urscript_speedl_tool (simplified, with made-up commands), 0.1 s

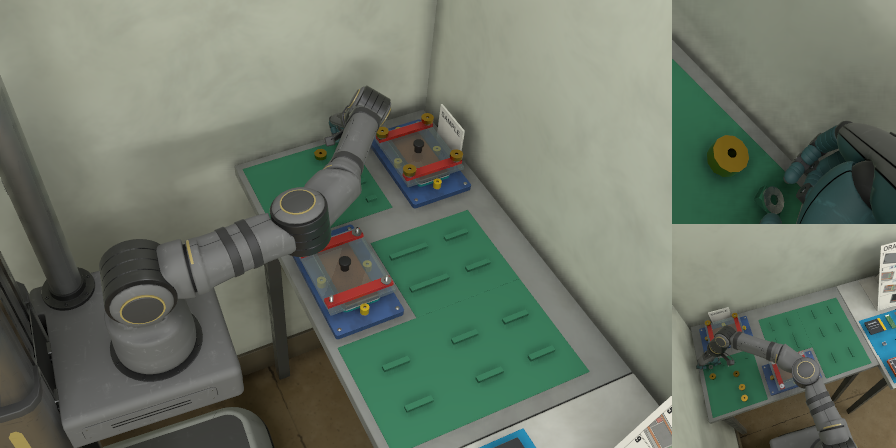R 9 1113 1198, 0 100 0, -38 0 93, 17, tips 13 19 91, 14 60 92, 5 37 63. Base. Camera 1923, 0 75 66, 100 0 0

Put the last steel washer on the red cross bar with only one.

speedl(in_tool([0.001, -0.006, -0.004, 0.00, 0.00, 0.00]), a=5)
rq_move(201)
set_thumb([0.000, 0.000, 0.000])
set_index([0.000, 0.000, 0.000])
set_middle([0.000, 0.000, 0.000])
set_base([0.000, 0.000, 0.00])
